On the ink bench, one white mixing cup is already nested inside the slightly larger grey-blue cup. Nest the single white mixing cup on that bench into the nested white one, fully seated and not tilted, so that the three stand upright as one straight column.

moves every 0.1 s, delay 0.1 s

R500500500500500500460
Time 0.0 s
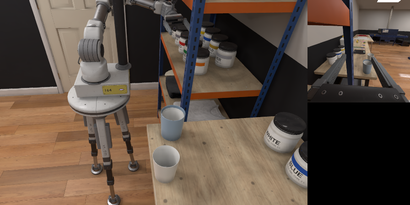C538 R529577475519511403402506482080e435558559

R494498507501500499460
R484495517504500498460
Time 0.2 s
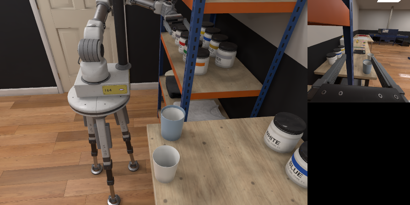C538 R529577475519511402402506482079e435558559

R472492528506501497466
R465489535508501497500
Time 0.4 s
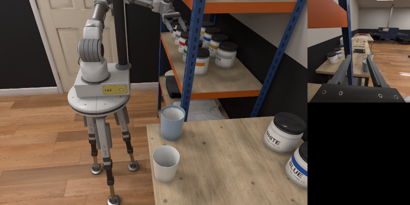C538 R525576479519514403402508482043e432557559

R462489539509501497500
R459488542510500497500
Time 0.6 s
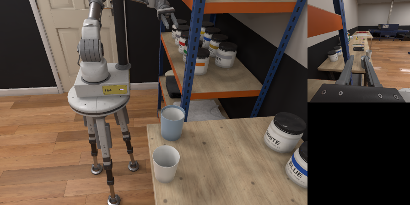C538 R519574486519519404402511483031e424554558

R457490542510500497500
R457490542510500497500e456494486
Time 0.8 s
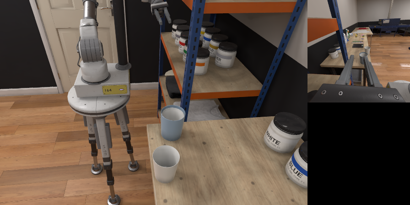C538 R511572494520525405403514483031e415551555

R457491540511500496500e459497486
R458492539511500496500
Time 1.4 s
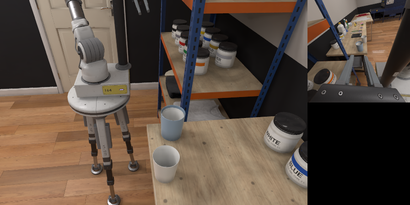C538 R485567517525544414404525485031e391548545

R450497530514498496500e462505477
R447497525515497496500e461507474
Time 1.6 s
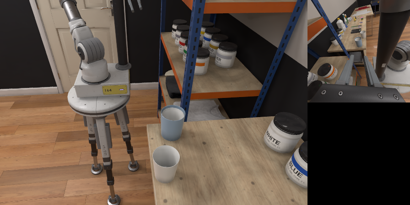C538 R478567521527549417405528485031e383548540

R444498517516497496500
R442498508516497495500
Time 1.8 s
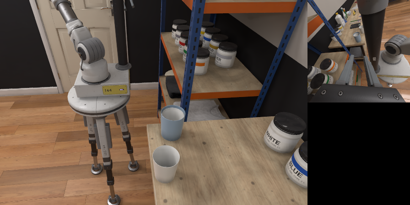C538 R468566526530556423406532486031e376549535

R443499498517498495500
R446500489518497494500e456516453
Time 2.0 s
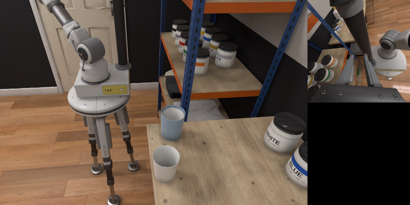C538 R457566528534563430408536487031e367551527

R451500478518497494500e457521450
R457500468518498493500
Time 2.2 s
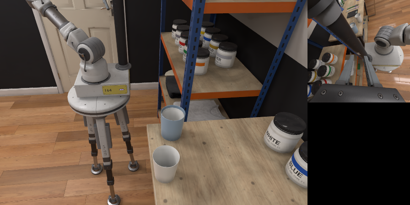C538 R447566527538569439409541490031e359553518

R469500458518499493500
R484499450517500492500
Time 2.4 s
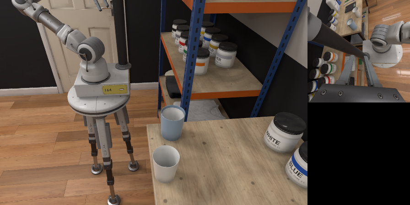C538 R436566519544576451412548495031e351558508

R499499446514501491500
R512498444511502491500e488516467
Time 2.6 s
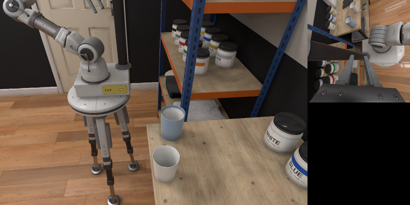C538 R434566509548578460415552500031e345562497

R521497445508502490500e493512476
R527496447506503490500
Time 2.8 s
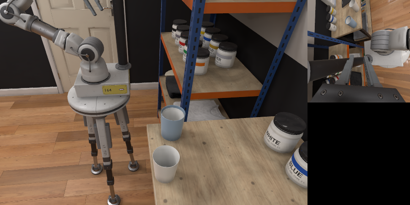C538 R437565498552578466418557505031e343566489

R530495446504504489500
R531494447501505489500
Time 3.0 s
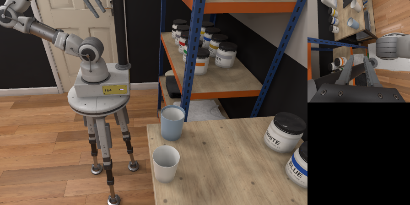C538 R441565491556577468421561509031e342567485

R532493447499505489500
R532492448498505489500
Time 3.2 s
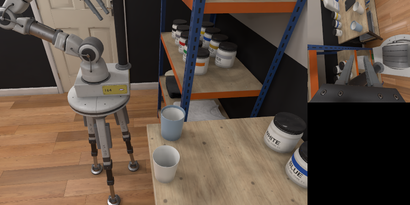C538 R446564481560574468425566512031e342567483

R533491448497506490500
R533489448496507492500
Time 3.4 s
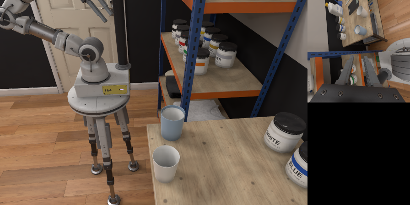C538 R454562468564568466432572515031e342566481

R532489447494508493500
R531489446493508494500
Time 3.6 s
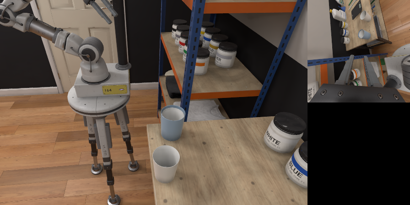C538 R461560459566565462436575516031e344563481

R530490446491508495500
R529491445490507496500e520469506
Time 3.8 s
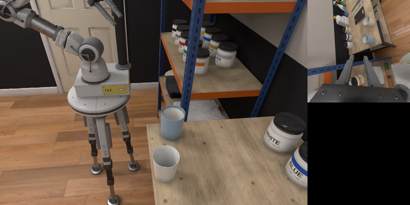C538 R467559448566561456439578516031e347558482

R527493444489507497500e522469506
R524494444489506497500
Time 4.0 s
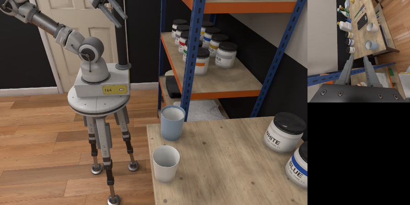C538 R472557438565557449441580514031e350551483

R523496442488506499500
R520498440486505500500
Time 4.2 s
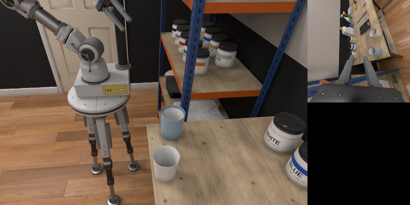C538 R477557428564552443443581511031e355546484

R517502439485503502500
R513506440485501503500
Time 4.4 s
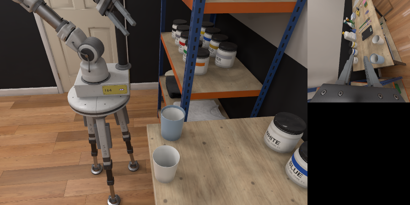C538 R481557416562548437442582505031e361539486

R509511441485499505500e538470506
R504515444485498507500e542471506
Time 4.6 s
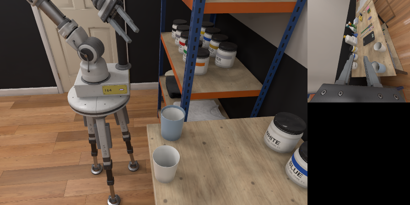C538 R484558404560543433440580498031e368533487

R500518452487496508500e541474505
R498518463490495507500e536479504
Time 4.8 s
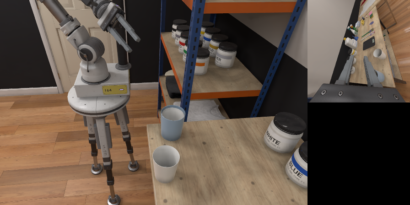C538 R485562394559540430436577490031e375527487

R497517472492495507500e537481506
R498518476494494507500e547480510
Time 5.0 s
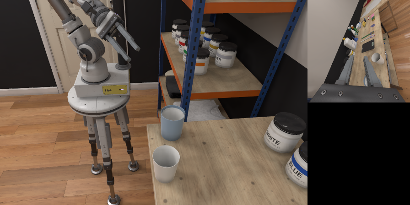C538 R484565389560539430434574484031e382523488

R498523473493493509500e560478505
R496532466493490512500e564479488
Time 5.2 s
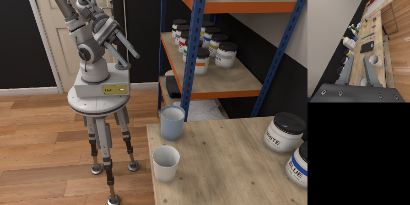C538 R484569383561539431431569477031e391519489

R497538462492489513500
R501543463493487514500
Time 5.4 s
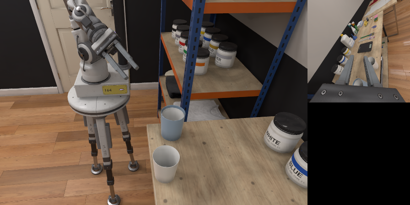C538 R483576376563541434427561469031e403515488

R507545466493487514500
R511546467494487515500
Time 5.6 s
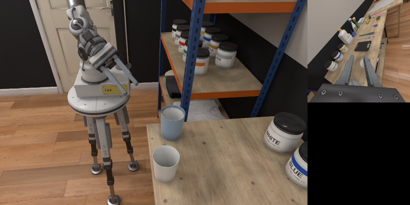C538 R484584369564544437425553460031e416513481

R514548469495488516500
R517550472495488516500
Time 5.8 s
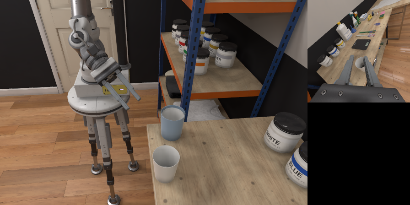C538 R486593363565548441424543451031e430513471

R519550476495489516500
R521549480495489516500
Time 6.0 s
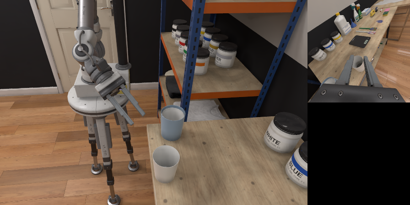C538 R490603358564553445424533444031e441516462

R521546484495490516500e543524471
R519545487495490516500
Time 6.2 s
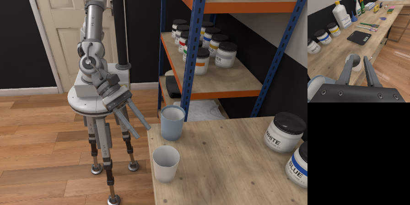C538 R493610355563557447425526439031e451520455

R515538490495492513500
R510528493497494509500
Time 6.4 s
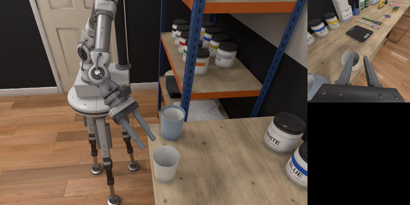C538 R497619352560562449427516433031e459525450

R504516496498497505500
hold
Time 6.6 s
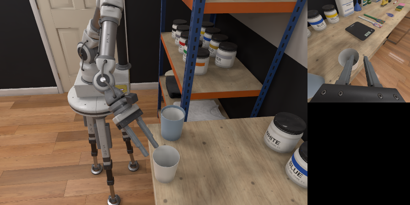C538 R499626350558565451430508429031e463528447

R500501500
R500500501500500500500
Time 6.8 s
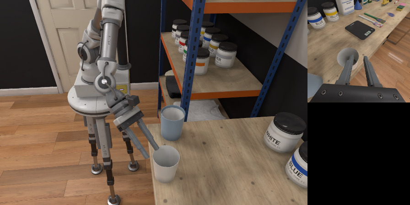C538 R499627350557565450430507429031e464529446

hold
R501502499
R505507496
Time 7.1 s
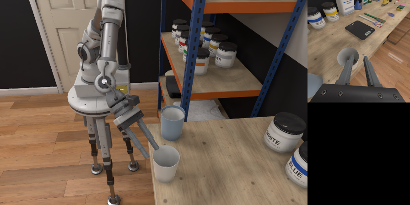C538 R499627350557565450430507429031e464529446

R509513492
R511518491
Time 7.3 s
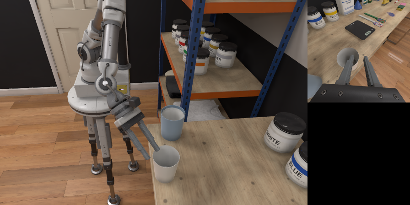C538 R500629349557565450430507429031e465530445

R509519492
R507517494
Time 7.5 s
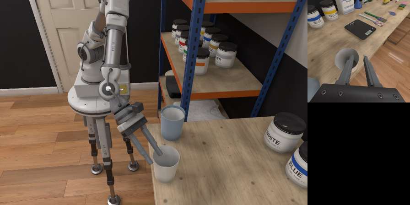C538 R503632347557565450430507429031e468533443

R504511496
R502506498
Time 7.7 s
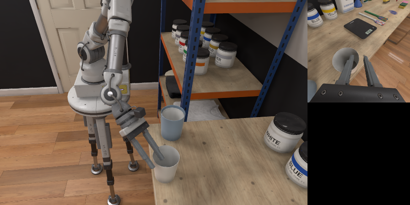C538 R504636346557565450430507429031e470535441

hold
hold
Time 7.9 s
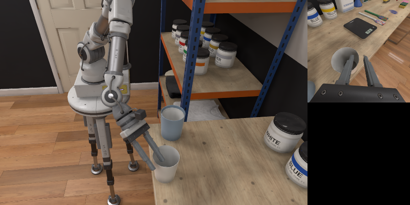C538 R504636346557565450430507429031e470536440

R500500500500499501470
hold
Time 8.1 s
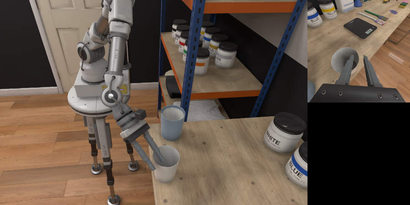C538 R504636346557565450430507429029e471536440

R500500500
hold
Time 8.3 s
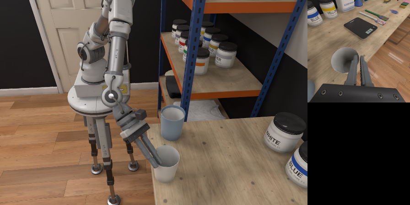C538 R504636346557566451431507428005e471536440

hold
R500490501
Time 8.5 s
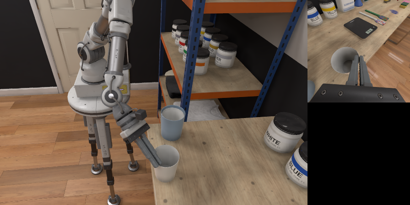C538 R504636346557566451431506428004e471536440

R501476503
R503459509500498500500e484478521
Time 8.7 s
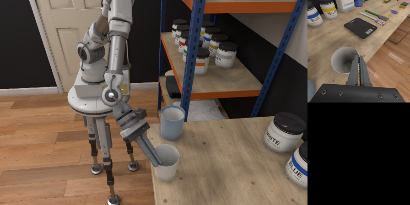C538 R504634346557566451431507428004e470536440

R505450516500494500500e478474527
R507446525500491500500e473472531
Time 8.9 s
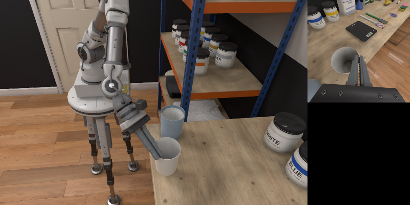C538 R505626348558566452432506427004e467532444

R508448533501490500500
R511452540501490500500
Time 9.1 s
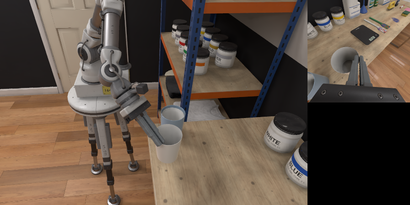C538 R506615353561566455437506423004e462526450

R513457546500489500500
R514465552500489500500
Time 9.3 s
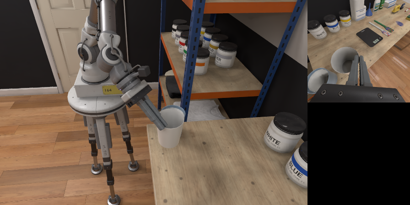C538 R508606361564566460442507419004e456521457

R514473556501489500500
R514486556501490500500
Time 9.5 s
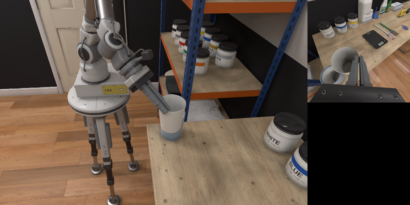C538 R511600372566566464448506415004e448517464

R515498555501490500500
R512510545500493500500
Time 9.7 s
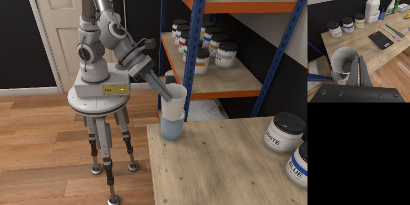C538 R513597383569566469454507412004e440514469

R508515531500496500500
R504514516
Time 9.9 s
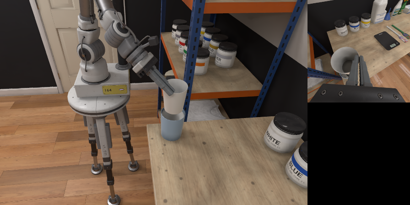C538 R515600391570566472457507410004e435513472

R502507507501499500500
hold
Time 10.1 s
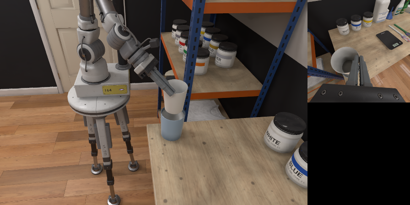C538 R516602394570566472458507409004e435513472

hold
hold
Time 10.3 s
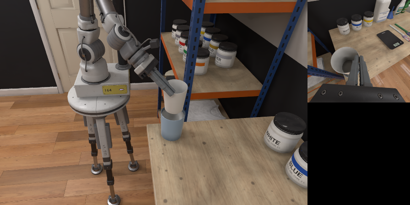C538 R516602394570566473458507409004e435513472

R500510499499500501500
R501520499498500503500
R501529500498500503500
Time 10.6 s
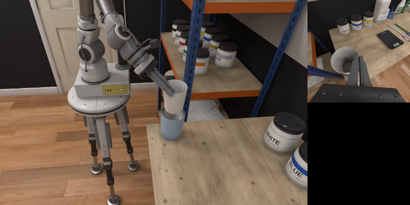C538 R516603394570566473458507409004e436513472

R500530500
R499531500
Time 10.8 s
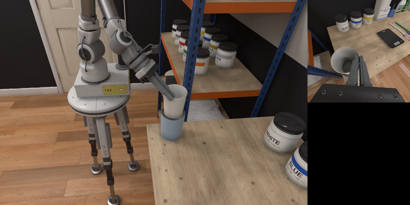C538 R517608394568567472458504409004e439514471

R500530500e527508490
R500525500
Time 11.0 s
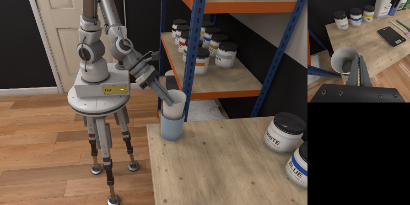C538 R516613394568567472458504409004e444515469

R500520500
R500514499
